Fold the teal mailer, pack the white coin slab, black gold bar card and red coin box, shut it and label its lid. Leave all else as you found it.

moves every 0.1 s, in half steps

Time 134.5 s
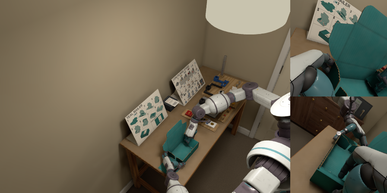C541 R557862518500600500432500426015t522539653i521595655m508555593e677786572 L524865479558553562573500432119t522516649i530359645m506363651e536795325

Rt500504499i501492499m500500499 Lt499491502i500503501m500506501
R501502504m500500497 Lt499493502i499502501
Rt500505499i501492499 Lt499496501i499500500m500505501
Rt500505498i501493499m500499497 Lt499497501m500504501
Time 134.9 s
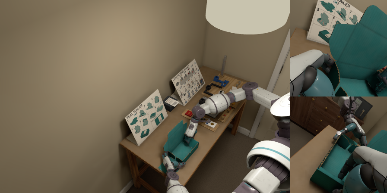C541 R557862519500600500432500426012t522541653i522591655m509555590e677786572 L524865479558553562573500432119t522516649i529360645m506363651e536795325

Lt499498501i500499500m500503501
R501500501t501506498i501494499 Lt499499501i500499500
Ri501493499m500500499 Lt499499500i500498499m500502500
Rt501507499i501493499m500500499 Lt498500499i500498499
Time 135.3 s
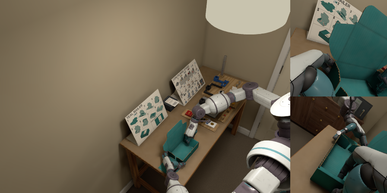C541 R557862519500600500432500426009t522542652i522589654m509554589e677786573 L524865479558553562573500432119t523518649i529358645m506363651e536795325

Rt501507498i501493499m500500498 Lt498501499m500501500
Rt501508498i501492499
Rt500508498i501491499 Lt500497501i500501500m500504501
Rt500509498i501491498m500500499 Lt500494502i500502501
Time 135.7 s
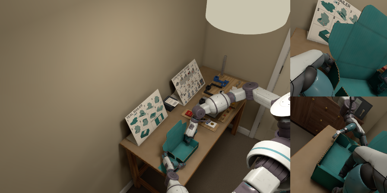C541 R557862519500600500432500426003t522545652i523584654m509554587e677786573 L524865479558553562573500432119t521521648i529357644m506362650e536795325

Rt500510497i501491498
Rt501511497i501491498 Lt500493502i500502501m500504501
Rt501512496i501491498m500500499 Lt500491503i500504501m500505501
Rt501513496i501490498 Lt501490503i500504502m501506501
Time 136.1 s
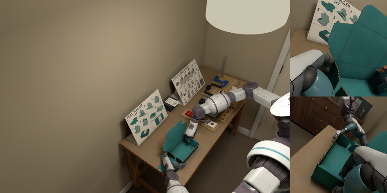C541 R557862519500600500432500426001t522547652i523582654m509554586e677786573 L524865479558553562573500432119t521519648i529358645m506362650e536795325

Rt501514496i501489498m500501499 Lt501489504i500504502m501507502
Rt502515495i502488497m500501499 Li500504502
Rt502517494i502486496 Lt500491503
Rt502518494i502485496m500500499 Lt500494502i500502501m500504501
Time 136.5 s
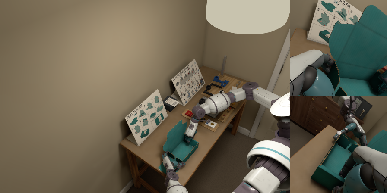C541 R557862519500600500432500426000t522547652i523581654m509555584e677786573 L523865479558553562573500432119t522516649i529360646m506363651e536795325

Rt502519493i502485496m500500499 Lt500497501i500499500m500503501
Rt502520493i502485496 Lt500499500
Rt502520492i502485495m500500499 Lt501500500i500498499m500502500
Rt502521492i502484495m500500499 Lt501500500
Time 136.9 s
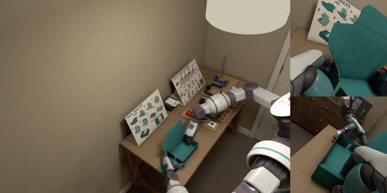C541 R557862519500600500432500426000t523550652i524577653m509555583e677786573 L523865479558553562573500432119t521519648i529358645m506363651e536795325

Rt502522491i502485495m500500499 Lt501500500i500499499m500501500
Rt502522491m500500499
Rt502523491i502485495m500500499 Lt501497501
Rt503523490i503484494m500500499 Lt501495502i500501501m501503501
R500500497497500503500t503524490i503482494m500500499 Lt501492503i500503502m501504501
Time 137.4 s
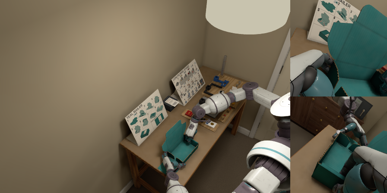C541 R557862519500600500432500426000t523552651i524576653m509555582e677786573 L523865479558553562573500432119t521522647i529356644m506362650e536795325

R503500500488500511500t503524489m500500499e524512500 Lt501492503i500504502
R506500503481500517500t503525489i503481493m500500499
R505500506476500521500t503526488i503480492m500500499 Lt502494502i500502501
R507500507473500524500t504527488i504478492
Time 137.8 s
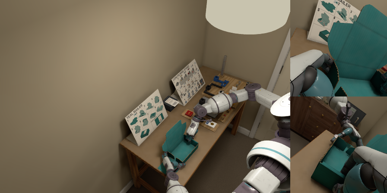C541 R557862519493599492433489427000t523552651i524576653m509555581e684790572 L523865478558553562573500432119t521520648i529357645m506362651e536795325

R505500506472500526500t504528487i504476491m500500499 Lt501495502
R505502506476500521500
R503502503485500513500
Rt504526488i505473489m500500498 Lt500496501
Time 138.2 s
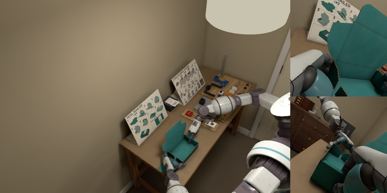C541 R558862520478594476436467430000t523554651i523578654m509556580e693800569 L524865479558553562573500432119t522520648i529357645m506362651e536795325

Li500501500m500502500
Lt500497501
Lt499496501
Lt499494502i501503501m500504501
Lt500492503i501504502
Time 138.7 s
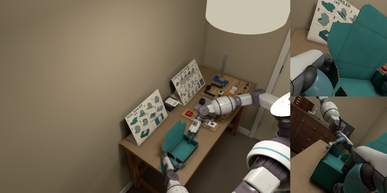C541 R558862520477594475436466431000t523554651i524578654m509556579e693800569 L524865479558553562573500432119t522520648i529357644m506362650e536795325

Lt500491503i501505502m500505501
Rt504524489i504474489 Lt500490503i500505502
R497500494507500493500t503517493i502480493 Lt500491503i500504502
R495502491516500485500t503512495i502485495e464458517 Lt500492502
